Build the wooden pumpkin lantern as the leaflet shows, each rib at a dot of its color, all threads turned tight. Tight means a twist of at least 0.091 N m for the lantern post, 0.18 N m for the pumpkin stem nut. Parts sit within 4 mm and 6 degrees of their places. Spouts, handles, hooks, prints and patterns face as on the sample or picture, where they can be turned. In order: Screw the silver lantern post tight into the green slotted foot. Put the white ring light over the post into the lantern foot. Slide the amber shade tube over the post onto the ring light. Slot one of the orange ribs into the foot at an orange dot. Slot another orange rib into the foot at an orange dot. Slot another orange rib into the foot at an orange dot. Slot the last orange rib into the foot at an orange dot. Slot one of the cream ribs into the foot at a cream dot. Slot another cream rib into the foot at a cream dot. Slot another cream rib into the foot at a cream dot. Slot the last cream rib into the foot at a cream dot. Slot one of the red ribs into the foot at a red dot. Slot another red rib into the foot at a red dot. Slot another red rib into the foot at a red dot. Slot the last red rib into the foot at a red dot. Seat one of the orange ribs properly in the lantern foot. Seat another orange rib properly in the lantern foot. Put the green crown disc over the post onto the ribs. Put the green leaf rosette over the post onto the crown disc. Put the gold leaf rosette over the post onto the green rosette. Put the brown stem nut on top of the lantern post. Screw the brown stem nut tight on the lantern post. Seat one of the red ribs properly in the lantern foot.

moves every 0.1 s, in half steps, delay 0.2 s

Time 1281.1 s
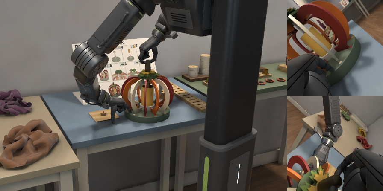C520 R506610643499600500408499461009t511524590i515554592m505538553r492536547l482535542e584541694 L478663621522596518425528440054t513505604i513413604m505464562r492467556l482467550e457580547

R502508499500516500500 Lt500501499
R504508499500520500500
R504508499500524500500
R504508501500524500500 Lt500499500
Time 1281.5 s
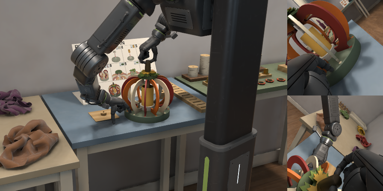C520 R506610643500600500407500464009t512524591i516554592m505538553r492536547l482535542e584542694 L478663621522596518425528440054t513505604i513413604m505464562r492467556l482467550e457580547

R504508501500526500500t510523486 Lt500498500
R504508501500526500500
R504508501498526499500
R504508501498526499500 Lt499501501
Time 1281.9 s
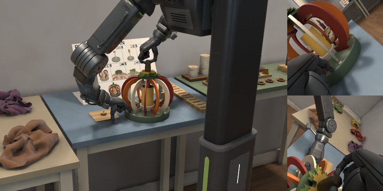C520 R506610643499600500403500476009t511525590i516554592m505538553r492536547l482535542e586546693 L478663621522596518425528440054t513505604i513413604m505464562r492467556l482467550e457580547

R504506501500526500500 Lt499503501
R504506501500526500500
R504506501500526500500 Lt500504499
R504506501500526500500 Lt500503499
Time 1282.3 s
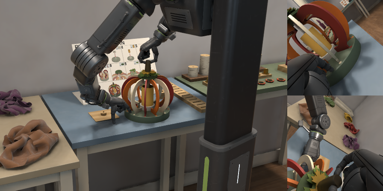C520 R506610643499600500401499488009t513524591i516554592m505538553r492536547l482535542e587550692 L478663621522596518425528440052t513503605i513413604m505464562r492467556l482467550e457580547

R504506501500526500500
R504506501500526500500 Lt500503499
R504506501500526500500
R504506499500526500500
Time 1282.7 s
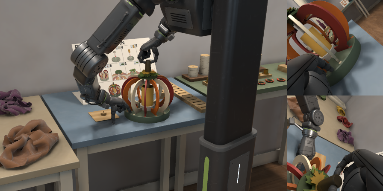C520 R506610643499600500400499501009t513524591i516554592m505538553r492536547l482535542e587553690 L478663621522596518425528440055t512506604i513413604m505464562r492467556l482467550e457580547

R504506499501526498500
R504506499501526498500e490516493 Lt501501499
R504506501500526500500
R504506499500526500500t509524485
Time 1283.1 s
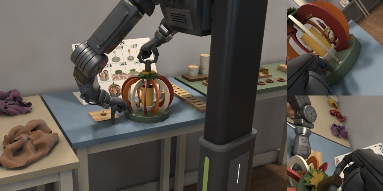C520 R506610643499600500401499514009t513524591i516554592m505538553r492536547l482535542e587556689 L478663621522596518425528440057t512508604i513413604m505464562r492467556l482467550e457580547

R504506499500524500500 Lt501500500
Lt501498500
Lt501497501
Lt501496501
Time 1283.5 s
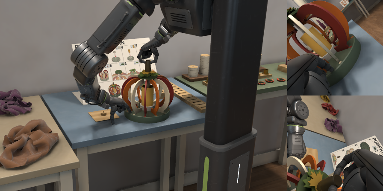C520 R506610643499600500403499525009t513524591i516554592m505538553r492536547l482535542e585558688 L478663621522596518425528440057t513508603i513413604m505464562r492467556l482467550e457580547

Lt501495501
Lt500496501
hold
Lt500499500
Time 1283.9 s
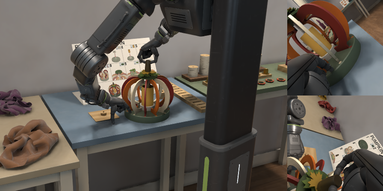C520 R506610643499600501404499529009t513524591i516554592m505538553r492536547l482535542e585559687 L478663621522596518425528440054t513505604i513413604m505464562r492467556l482467550e457580547

hold
hold
R504506501498492499500 Lt499502500
R504506501498482499500 Lt499504500
R504506501500472500500
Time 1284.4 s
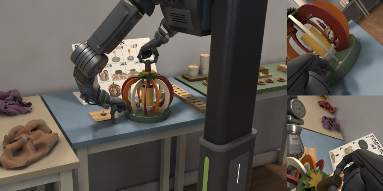C520 R506610643499600501404499529009t513524591i516554592m505538553r492536547l482535542e585559687 L478663621522596518425528440052t514503604i513413604m505464562r492467556l482467550e457580547

R504506499500470500500t507518491i502482490 Lt499504500
R502506499501478498500t501505498i500494498 Lt499504499
Rt498499500i500501500
Rt498498500 Lt500503499
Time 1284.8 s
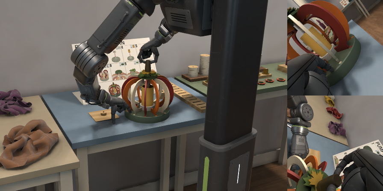C520 R506610643499600500401499516009t515524591i516554592m505538553r492536547l482535542e586556689 L478663622522596518425528440055t513506605i513413604m505464562r492467556l482467550e457580547

R502506499t498497500i500502500
Rt499497500i500502500
Rt499494501i499506500m500500502r500500501l500500501 Lt500502499
Rt500495500i498507499m500500505r500499503l500499503 Lt500501499
